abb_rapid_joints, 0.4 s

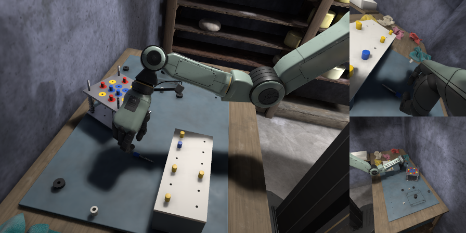R joints -8 34 70 34 -88 -63, 688 201 947, 0 0 -100, 27 96 0, 10, tips 22 36 129, 24 77 131, 8 53 89, -13 48 79. Torso joints 732. Base. Camera 547 664 1493, 5 -75 -66, -98 -17 12
MoveAbsJ [-7.5,33.9,70.1,33.5,-88.0,-63.3], vmax, fine, tool0;
g_MoveTo 10.3;
Set_thumb [22.5,35.6,129.0];
Set_index [23.8,77.5,131.2];
Set_middle [8.1,52.5,89.3];
Set_ring [-13.3,48.5,79.5];
Set_torso [732.4];
Set_base [0.0,0.0,0.0];

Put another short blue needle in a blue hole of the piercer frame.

MoveAbsJ [-7.5,33.7,68.4,33.6,-86.6,-64.3], vmax, fine, tool0;
g_MoveTo 11.3;
Set_thumb [22.5,34.6,128.9];
Set_index [23.7,77.5,131.1];
Set_middle [8.1,52.6,88.9];
Set_ring [-13.3,48.5,78.8];
